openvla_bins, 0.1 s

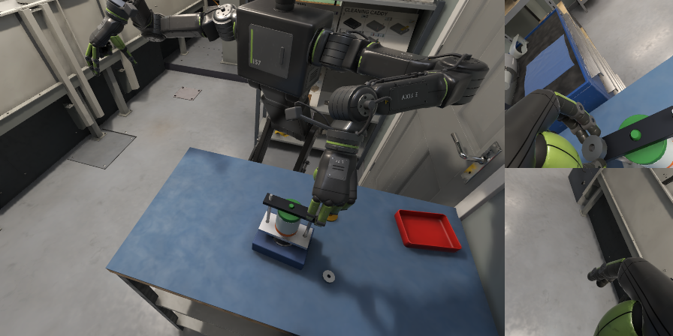R -445 -330 786, -2 67 74, -84 39 -37, 96, tips 15 -12 123, 24 105 124, 6 106 125, -10 40 66, -21 39 60. L 135 88 515, -2 67 74, 26 -71 65, 23, tips 15 -27 124, 24 -65 126, 6 -66 125, -10 -42 57, -22 -41 51. Base. Camera 639, 2 -67 -74

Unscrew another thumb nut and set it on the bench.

128 128 128 128 128 128 255 128 128 128 128 128 128 128 128 128 128 128 128 128 128 128 128 128 128 128 100 97 21 128 128 128 128 128 128 128 128 128 128 128 128 128 128 128 128 128 128
